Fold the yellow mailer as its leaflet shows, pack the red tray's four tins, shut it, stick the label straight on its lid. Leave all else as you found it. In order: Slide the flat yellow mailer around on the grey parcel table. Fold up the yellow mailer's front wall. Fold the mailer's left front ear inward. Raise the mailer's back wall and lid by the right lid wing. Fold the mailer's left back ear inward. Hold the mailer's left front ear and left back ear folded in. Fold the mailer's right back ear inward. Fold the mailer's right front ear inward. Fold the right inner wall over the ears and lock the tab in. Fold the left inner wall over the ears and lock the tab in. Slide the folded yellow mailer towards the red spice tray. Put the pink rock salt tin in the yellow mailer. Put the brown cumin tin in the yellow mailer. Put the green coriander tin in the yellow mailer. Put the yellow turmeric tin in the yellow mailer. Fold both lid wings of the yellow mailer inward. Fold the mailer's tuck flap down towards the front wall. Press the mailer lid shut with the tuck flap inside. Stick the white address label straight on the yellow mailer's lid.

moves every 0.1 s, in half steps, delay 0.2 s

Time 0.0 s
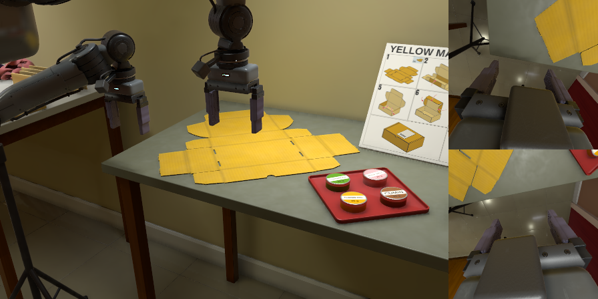C523 R500584477500600500584500446094e522489412 L432604531500600500584500446094e352580501

hold
B503499499
B512495497
B523490493
B534485490
B544481487
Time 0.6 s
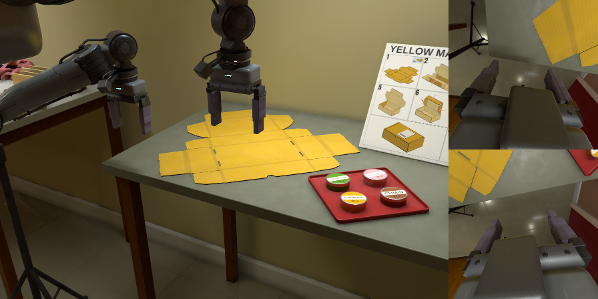C523 R503585477500600500584500446094e523489413 L434604532500600500584500445094e354580503

B551479485
B555477484
B557475484
B556475483
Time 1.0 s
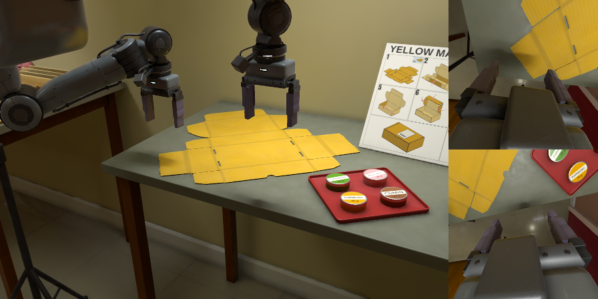C523 R523584485500600500582500442094e538489418 L457604542500600500581500442094e373580515

B553477484
B549479486
B541483488
B532487490
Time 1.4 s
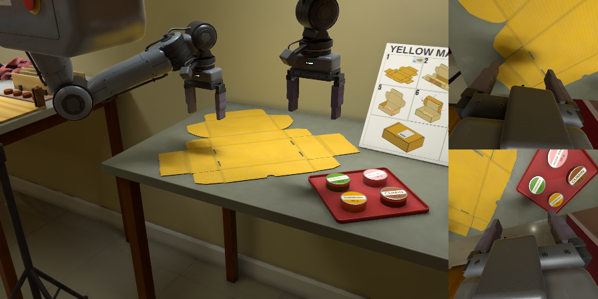C523 R547584492500600500579500438094e559489425 L484604553500600500578500438094e399580530

B521491493
B510495497
hold
hold
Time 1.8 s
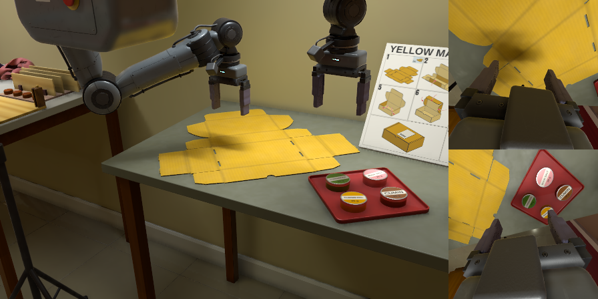C523 R560584496500600500577500436094e572489429 L499604558500600500577500436094e415580538

hold
hold
hold
hold
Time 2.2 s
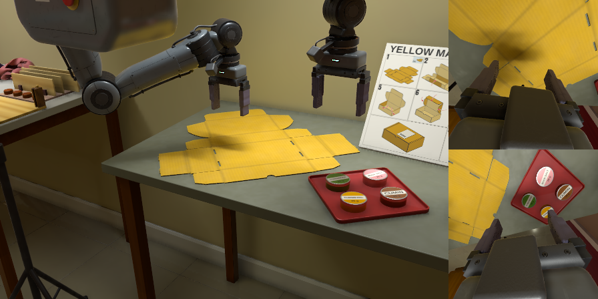C523 R559584496500600500577500436094e573489429 L498604558500600500577500436094e415580538

hold
R500494500 L500494500
R500482500e500484500 L500482500e500484500
R500470500e500466500 L500468500e500466500
R502458501e500458500 L502458501e500458500
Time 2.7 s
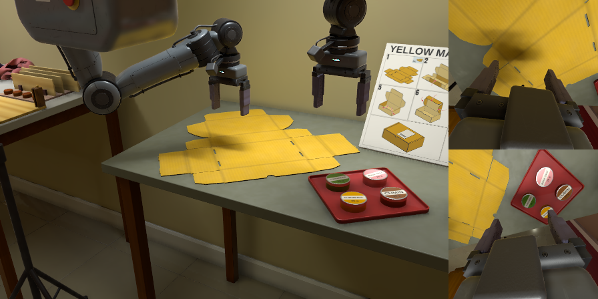C523 R559584496500600500577500436094e573489429 L498603558500600500577500436094e416579539

R502448501e500458497 L500450500e503458502
R500452500e500458497 L500452500e502458501
R500456500e500458500 L500456500e500458500
R500460500e500458500 L500460500e500458500
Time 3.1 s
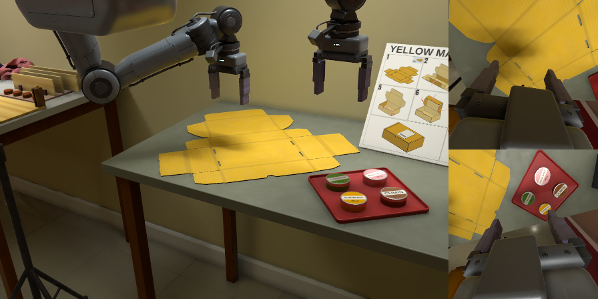C523 R559574496500600500577500436094e572480428 L498594558500600500577500436094e416571539

R500460500e500458500 L500458500e500458500
R500460500e500458500 L500460500e500458500
R500458500e500458500 L500458500e500458500
R500458500e500458500 L500460500e500460500
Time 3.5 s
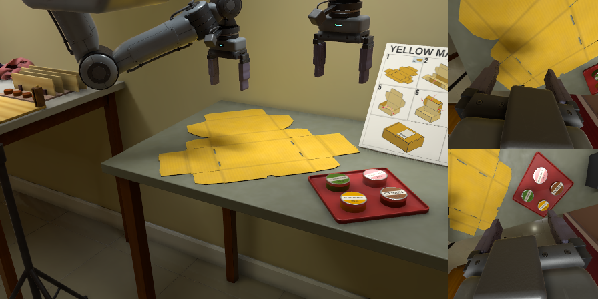C523 R559565496500600500577500436094e572471428 L498584558500600500577500436094e416562539

R500464500e502460501 L500464500e498462499
R500474500e502464504 L500474500e495462496
Le497478498
hold
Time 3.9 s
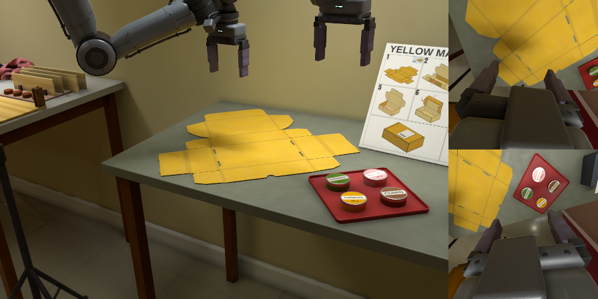C523 R559556496500600500577500436094e572462428 L498576558500600500577500436094e416553539

hold
hold
hold
hold
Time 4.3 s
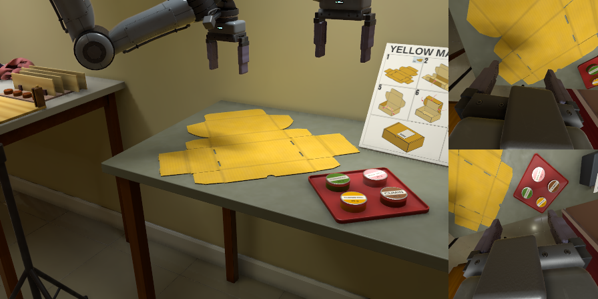C523 R559555496500600500577500436094e573459429 L498574558500600500577500436094e415550538

L497504498502502501500
L493516492503506502500
L486534482508512503500e477506487
L476550469511520506500e465508480
L468564453511528506500e453508479
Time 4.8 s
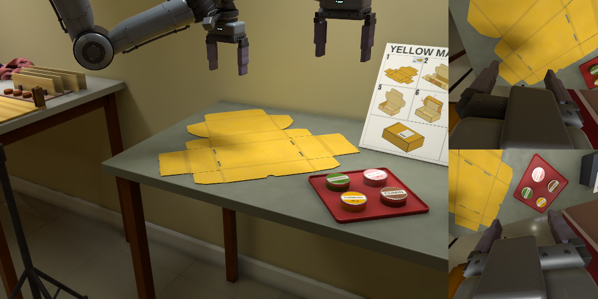C523 R560555496500600500577500436094e573459429 L497576557499600501575502434094e414550539

L462574438509534505500e445508476
L452580421505538504500e439508471
L445580405499540502500e436506471
L438574394494540501500e438502470
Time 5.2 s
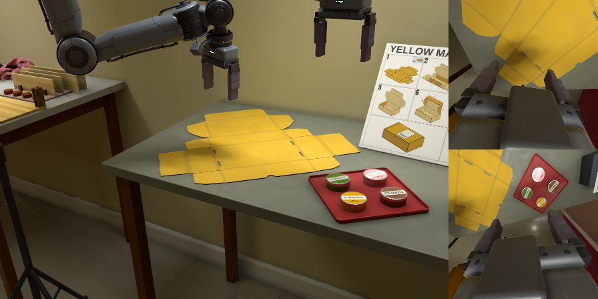C523 R560555496500600500577500436094e573459429 L491590548496599510560510421094e405552534

L432566392490540503500e442498471
L429554395486536502500e447496474
L437540408486528502500e455496476
L451526429488520503500e469496481
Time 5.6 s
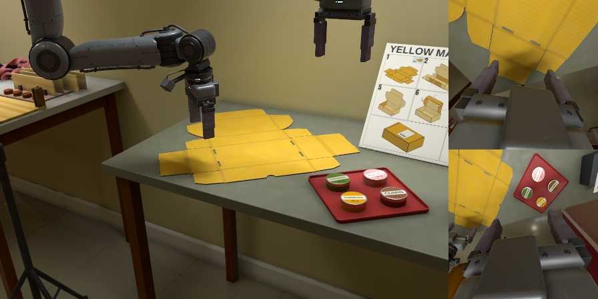C523 R559555496500600500577500436094e573459429 L477606525497600508533508406094e391553528

L470514457492512501500e481496485
L486506482497506500500e492498491
L497502498499502502500e498500496
Le499498494
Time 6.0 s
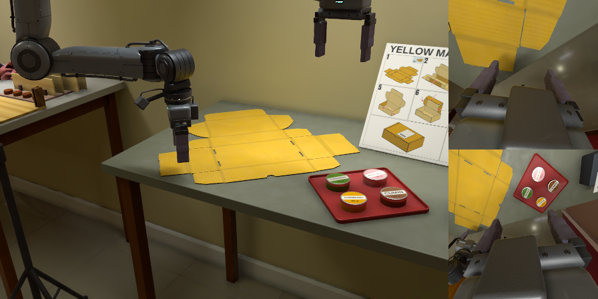C523 R559555496500600500577500436094e573459429 L466613509497600500517501401094e383552525

hold
R500502503500500500488
R500522533504496498500
R502548570508492496477
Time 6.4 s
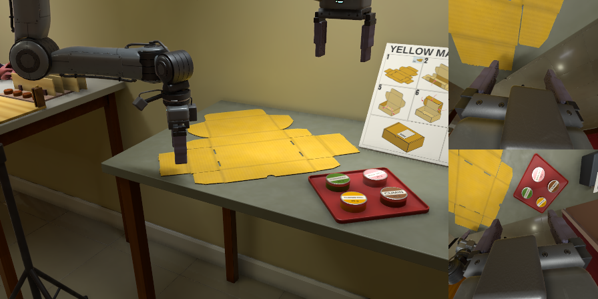C523 R559555496500600500577500436094e573459429 L465613509496600499516500401094e383552524

R503562591510490493500e515528582
R504562594510488493465
R502562592512488494500
R504562594512490494460
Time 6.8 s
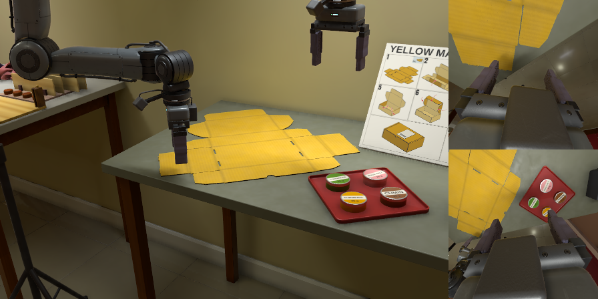C523 R560564508503600505580500440094e575462441 L466613509496600500516500401094e383552524

R504564594512490494470
R504562594513488493473
R502562592513488493500
R504562594512490494488e480538575
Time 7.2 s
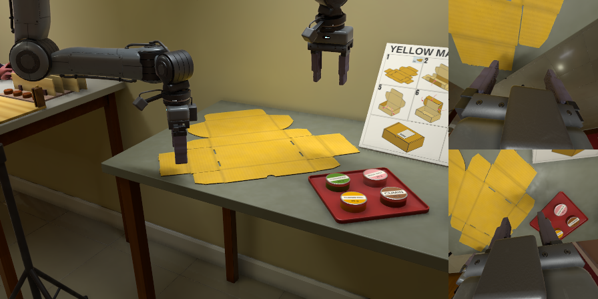C523 R561578529507599513585501447048e575470460 L466613509496600500516500401094e383552524

R504562594512490494500e473542578
R504562594513488493488e469548570
R503564591513488493500e464552566
R505562592512490494489e458552568
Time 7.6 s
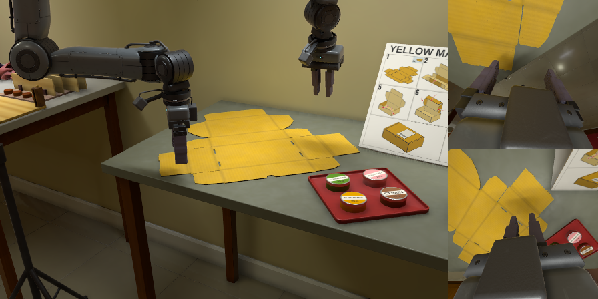C523 R561592549510597522589502454023e571479476 L466613509496600500516500401094e383552524

R505562595510490493500e448554568
R505560592512488491500e441558563
R502540560509492495500e458538541
R501514521e485514513
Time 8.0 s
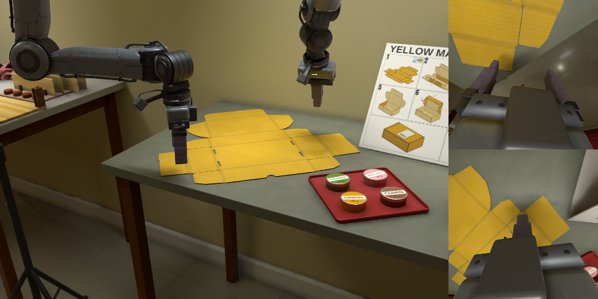C523 R562606570512594531593501462000e561491492 L466613509496600500516500401094e383552524

hold
hold
R510524497 L500508500500500500477
R516548492 L500518500500500500460
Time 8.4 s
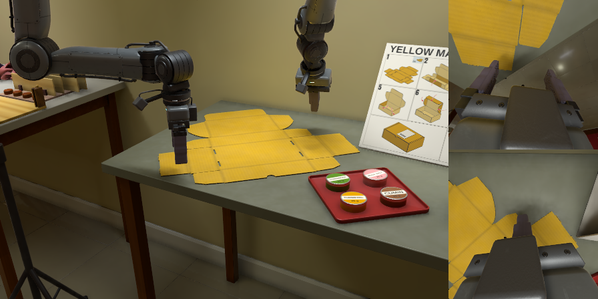C523 R562611577513593535594500465000e555496497 L466613509496600500516500401094e383552524

R513552490 L502522501500500500460
R509542495 L502522501498500499460
R506532495 L502524501498500499460
R504524495 L500526503500500500460
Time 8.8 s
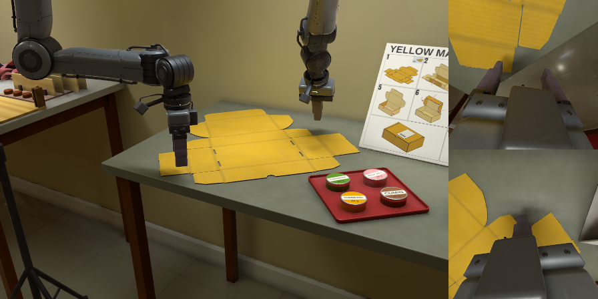C523 R564619576513593535594500465000e552502498 L466616509496600500516500401073e384552527

R500518497 L503530502500500500463
R498516499 L503536502500500500471
R498516499 L502534504
R500514497 L502528504
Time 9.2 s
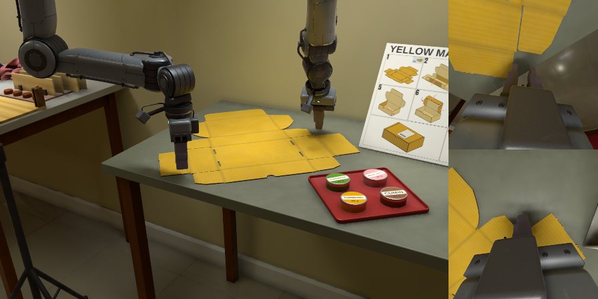C523 R565625575513593535594500465000e549507498 L466622509497600499516500401015e386552533

R500514497 L502526504
R497514498 L502524504
L502514501
L500506500
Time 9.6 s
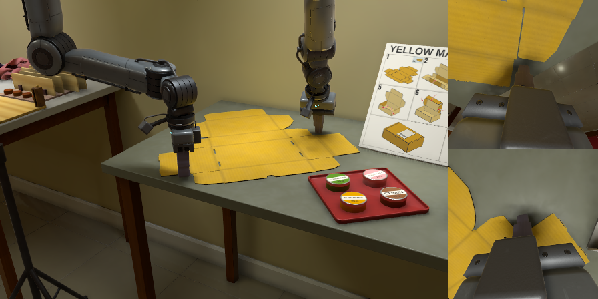C523 R565628575513593535594500465000e546510499 L467628510496600499516500401000e389552538

hold
hold
R485506491 L495504514
R469504484 L485504526500502500500
R452504481499502502500 L454504537500508500500
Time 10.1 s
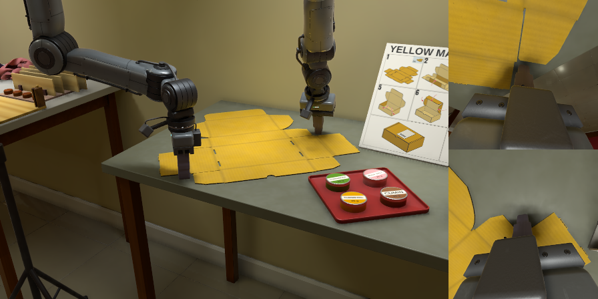C523 R565629575513593535594500465000e546510499 L467630510497600499516500401000e389552539

R439504481 L423504542502514501500e441484541
R434504477498504503500 L407504539502516501500e435478548
R440506469495508504500 L408504538502518501500e435472551
R443506459492510504500 L406504537500522503500e439468554
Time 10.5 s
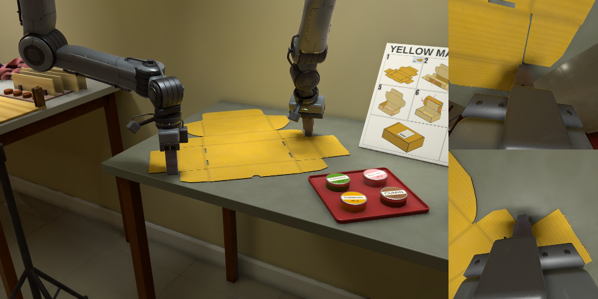C523 R555629571514593535593499464000e550509495 L456630518498600499508499400000e381550544

R442506448490512507500 L409504536500524503500
R446506439487514507500e511498486 L415504535500526503500
R451506432487516507500e512498481 L419504536500526503500
R454506425487516507500e514504475 L425504536500526503500
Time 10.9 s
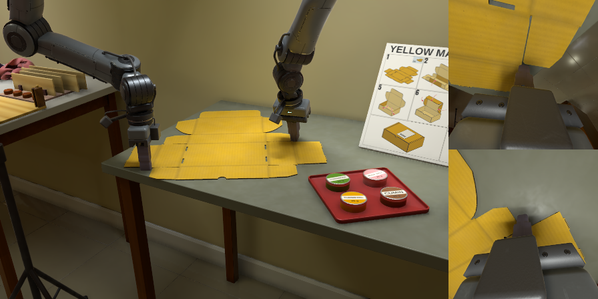C523 R544629562515595529590500456000e552509492 L438630526498600500491500400000e367543557

R458506420488518509500e514508468 L434504533500528503500
R460506414488518509500e515506464 L443504532500530503500
R462506408488518509500e515506464 L453504532500530503500
R467506404488520509500 L465506529502532501500
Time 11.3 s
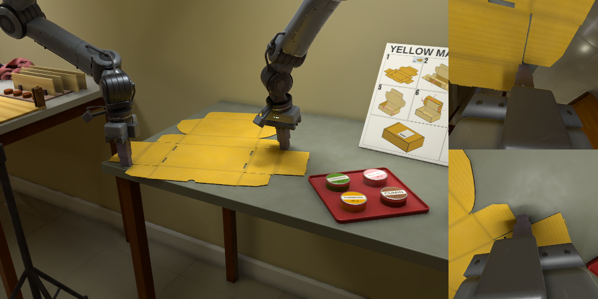C523 R535629546513597519583500444000e555509487 L424630534498600500471500404000e359533569

R473506401488520509500 L476506525502532501500
R478506400491518508500 L489504521502530504500
R485506405491518508500e519498446 L499504522502528504500
R492506421490514507500e515494461 L509506517502522501500
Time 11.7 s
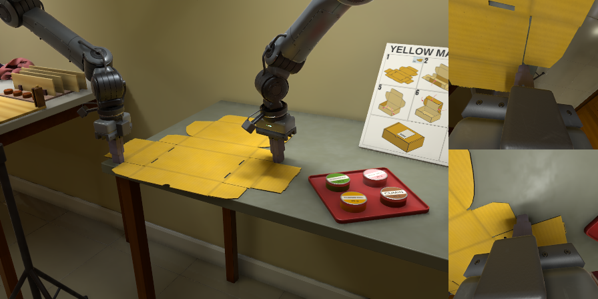C523 R528630525509599510574500433000e559510476 L418630539499600501449500414000e356526576

R498506440492508504500 L516506512503516500500
R502504468496504502500 L517506511
hold
R505504496497500500500
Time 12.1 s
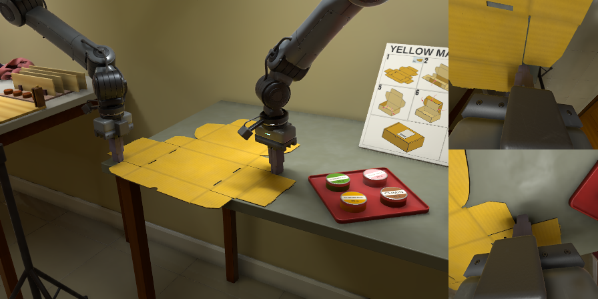C523 R526630510505600506568501426000e563510466 L418630541497600501436499423000e358526578

hold
R506498502 L516502505
R504472508503498502500 L515478491505498494500
R498446519507498508500 L512458469506500489500
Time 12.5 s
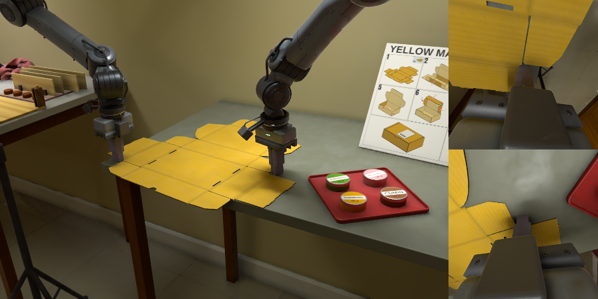C523 R526630510505600505567500426000e563510465 L418630541497600501436499424000e358526578

R478458519509496512500 L505468451508500486500e497484513
R458486518512494514500 L505490448508500483500e517494518
R452500516511494516500 L508500450508500483500
R454500517512494517500e498504496 L508502450508500483500
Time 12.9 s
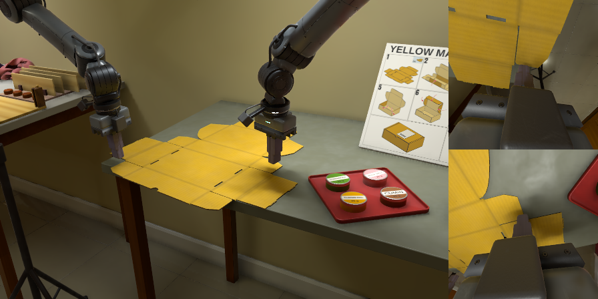C523 R523622512498599510569509428000e566506462 L420624534505600506436508424000e357524579

R454500517513494515500 L509502452509500482500
R452500516513494515500 L507502452509500482500
R449500517514494518500 L505504451509500482500
R445500519514494521500 L507504442510500480500e553562437
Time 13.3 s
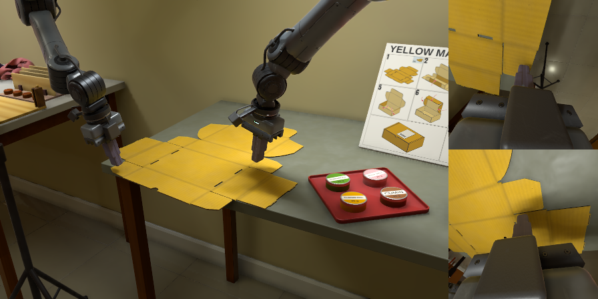C523 R513622516486597518570523433000e565507460 L422625522518598511437520425000e367528581

R441500518514492521500 L509504439510500480500e518564408
R431500520517492523500 L514514435509498482500e494554397
R423502524519492525500 L529532442509498485500e487542399
R437512523517492521500 L541546453506500489500e486528416
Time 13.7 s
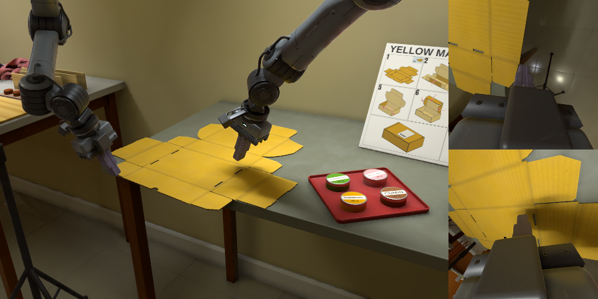C523 R500622520470591527569541440000e564511459 L424626509532593518441534427000e377540569

R456526514513494515500 L546554473e497518442
R475536509 L543540500
R492540504502500504500 L535516520
R500528503502500501500 L523482525500500500500
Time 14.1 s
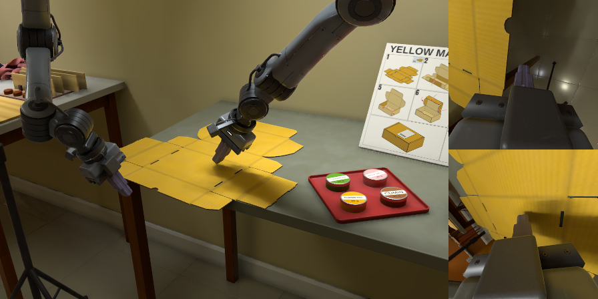C523 R487626524456582535564557449000e559517459 L433636501538590521443541428000e375547551

L511450519
R502518501 L508436519499500502500
L516436528495498504500
L530444540492498504500e502482550
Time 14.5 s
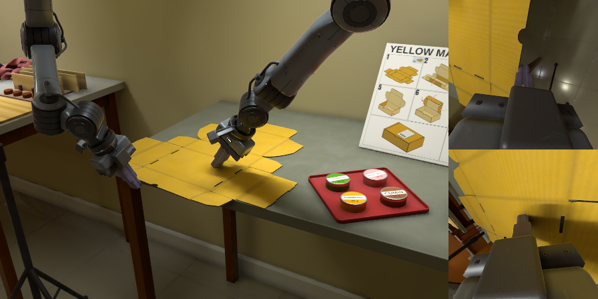C523 R487629524454581536563558449000e557520460 L437630505538590521443540428000e376546554

L538454549491500505500
L546466555491500505500
L549480558491498505500e454472527
L544492554490498507500e437478497
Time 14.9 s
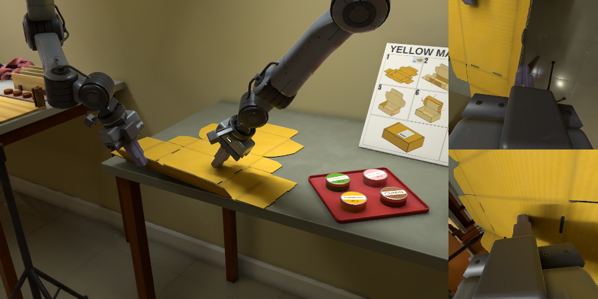C523 R487629524455581537563559449000e557520460 L441619511534593515441533426000e375542564

L538506549490500507500e443488479
L530514546494500505500e464498472
L522520537495500504500e481506473
L513518525e492506481
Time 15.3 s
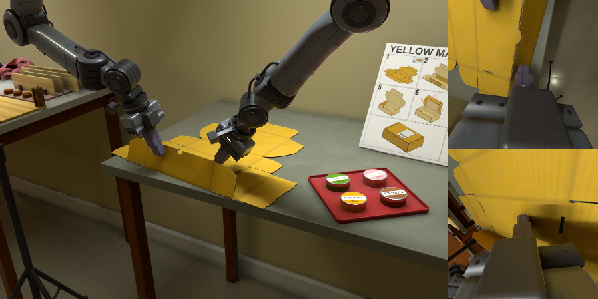C523 R487629525455581537563559449000e557520459 L451617521528596508440524424000e365538565

Le498502493
L483496509503500500500
L451482508505500496500
L421480510509498495500
